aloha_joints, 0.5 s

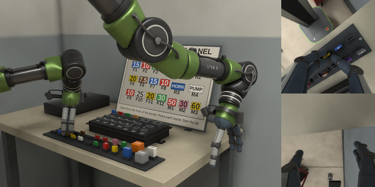R joints 18 38 40 -12 -116 -19, 569 -399 5, 0 0 -100, 100 0 0, 126, tips 0 -75 146, 12 74 147, -12 74 147. L joints -36 -5 105 -35 -102 -105, 367 72 29, -18 1 -98, 65 75 -11, 9, tips 0 15 146, 12 -14 147, -12 -8 145. Torso joints 753. Base. Camera -225 -773 376, 73 64 -22, 66 -75 -1
[-0.633, -0.094, 1.831, -0.612, -1.773, -1.828, 0.07, 0.000, 0.015, 0.146, 0.012, -0.014, 0.147, -0.012, -0.008, 0.145, 0.309, 0.657, 0.696, -0.218, -2.018, -0.336, 1.00, 0.000, -0.075, 0.146, 0.012, 0.074, 0.147, -0.012, 0.074, 0.147, 0.753, 0.000, 0.000, 0.000]

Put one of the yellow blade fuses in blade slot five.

[-0.642, -0.114, 1.896, -0.613, -1.774, -1.892, 0.11, 0.000, 0.014, 0.145, 0.012, -0.014, 0.147, -0.012, -0.020, 0.148, 0.309, 0.655, 0.700, -0.218, -2.019, -0.336, 1.00, 0.000, -0.075, 0.146, 0.012, 0.074, 0.147, -0.012, 0.074, 0.147, 0.752, 0.000, 0.000, 0.000]
